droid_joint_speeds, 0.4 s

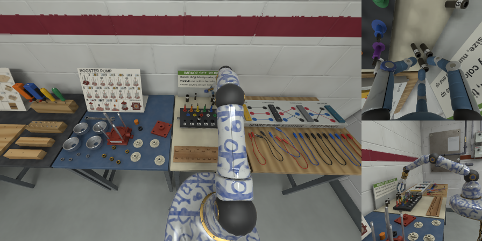R joints -2 55 -17 59 20 44 -8, 765 -75 110, 40 -5 -91, 91 -13 40, 26, tips 0 -21 146, 18 10 146, -18 10 146. Torso joints 538. Base. Camera 17 153 727, 63 2 -78, 3 -100 0

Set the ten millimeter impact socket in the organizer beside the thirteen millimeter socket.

[0.04, 0.08, 0.04, -0.06, 0.01, -0.06, -0.07, 0.82, 0.000, 0.000, 0.000, 0.000, 0.000, 0.000, 0.000, 0.000, 0.000, 0.000, 0.000, 0.000, 0.000]
